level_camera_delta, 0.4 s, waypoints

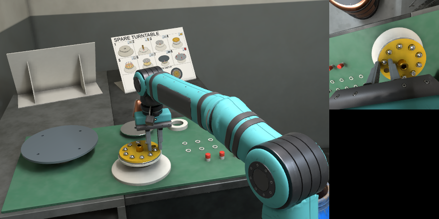R -64 602 1066, 0 100 0, -98 0 -19, 24. Camera 701, -2 41 91, 100 5 0

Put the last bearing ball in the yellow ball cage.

R622504581500500500506
